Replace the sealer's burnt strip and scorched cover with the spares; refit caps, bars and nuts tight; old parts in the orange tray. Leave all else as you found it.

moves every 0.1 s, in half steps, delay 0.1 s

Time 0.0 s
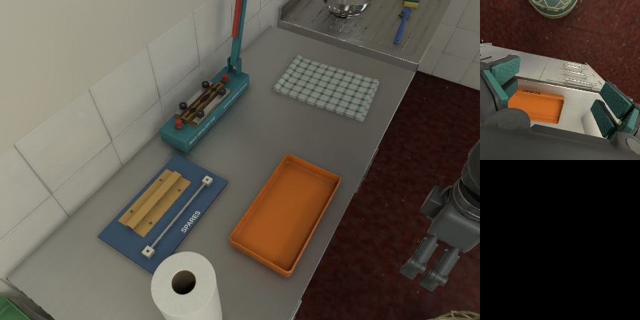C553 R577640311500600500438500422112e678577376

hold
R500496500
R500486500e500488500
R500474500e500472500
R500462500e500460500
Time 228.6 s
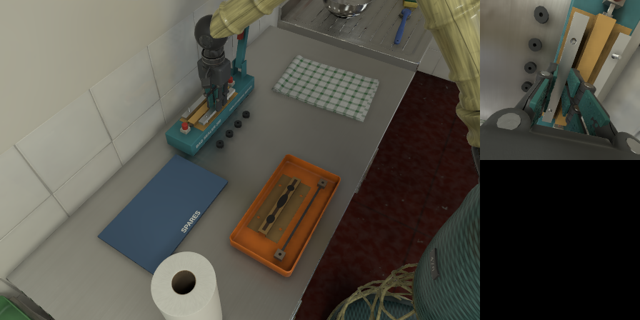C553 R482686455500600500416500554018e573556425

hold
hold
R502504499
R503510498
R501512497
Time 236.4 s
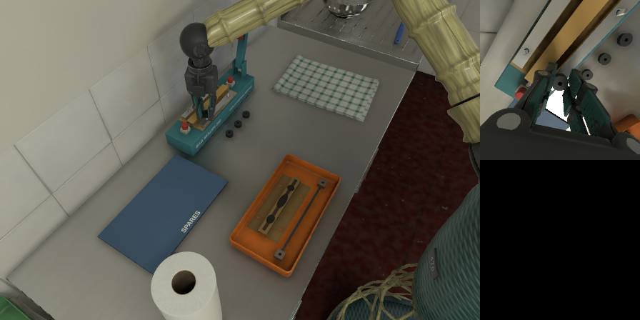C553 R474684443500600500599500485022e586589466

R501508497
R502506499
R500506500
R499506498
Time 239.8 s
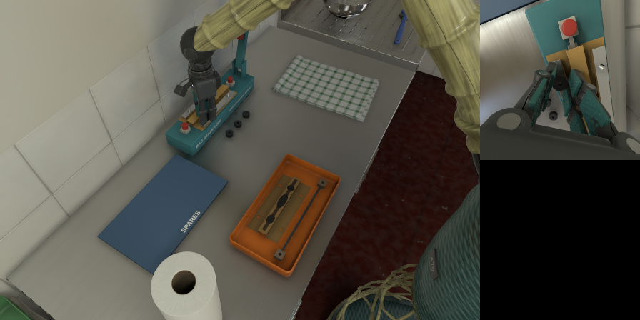C553 R474686443500600500462500593022e561556405

R499500498500450500511e519502544
R499500498500400500500
R502500499498380501500
R502500499498378501500e540520588
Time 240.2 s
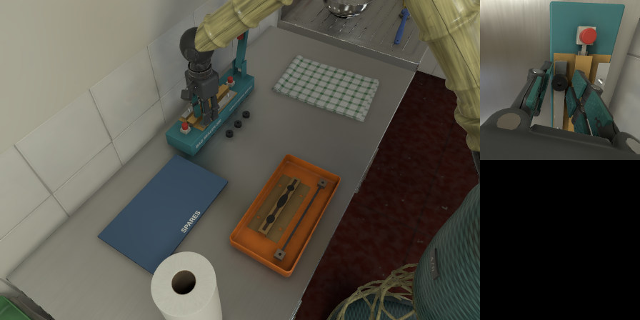C553 R474686442500600501425500566033e564556412

R499498498498378501500
R500498500500382500500e535530584
R500500500500380500500
R500500500499380498500
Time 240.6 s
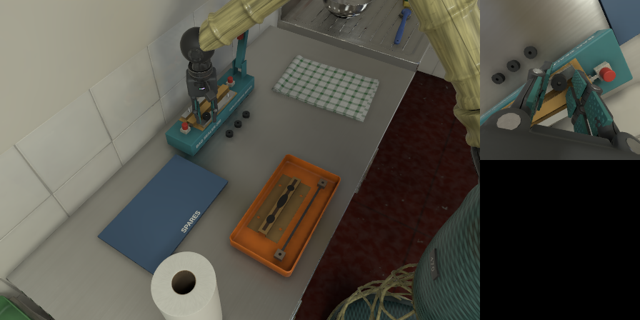C553 R474686442500600501402500481033e572561430

R500500500497382499500e526542573
R500498500498382501500
R502500499498384501500e525544562
R501500497500386500500
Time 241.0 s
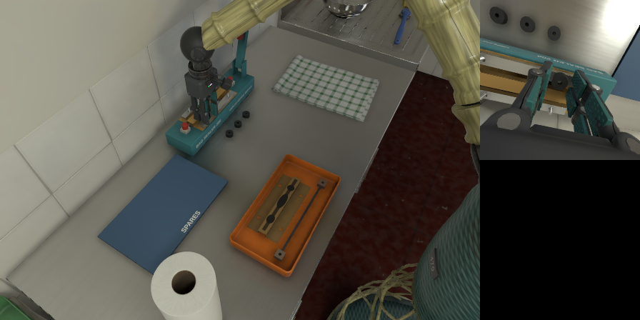C553 R474686443500600500453500412033e578569445

R499500498500386500500e519546552
R499498498500386500500
R502500499499388498500e514544543
R502500499497392499500
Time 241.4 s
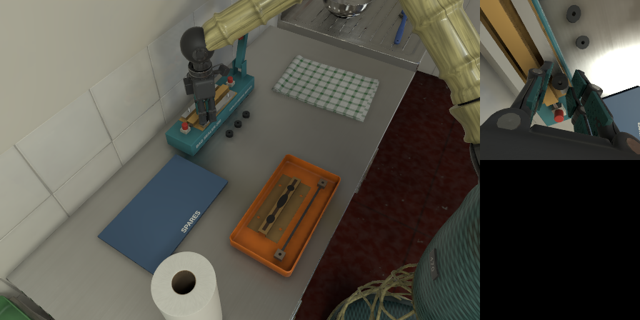C553 R474686442500600500546500411033e583581459

R500502500498394501500
R499500498498392501500e511536531
R501500497500432500481
R500500500500516500500
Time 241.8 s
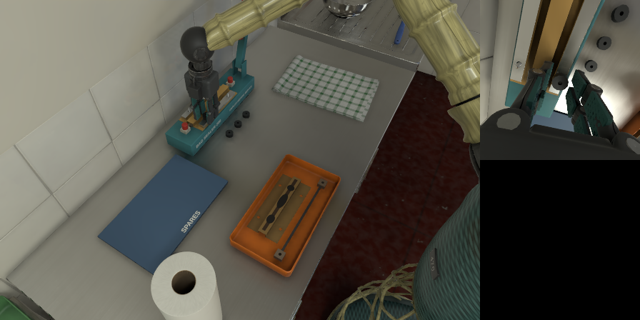C553 R474686443500600500592500461033e585588465

R501498497500582500500e494472478
R498496497503606501500e490466471
R499496498502610499500
R499496498500612500500
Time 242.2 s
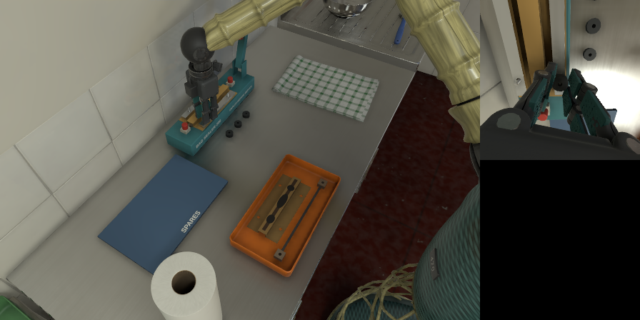C553 R474686443500600500545500411022e583581459

R499496498503614501500e487456459
R499496498502616499500
R499496498502614499500
R499496498502614499500e480456442
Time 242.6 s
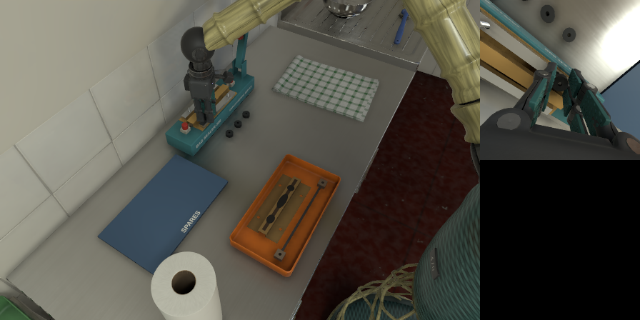C553 R474686443500600499462499407022e580572449

R499496498502618499500
R499496498502618499500e474458432
R499496498503618498500
R499496498503620498500e466462422
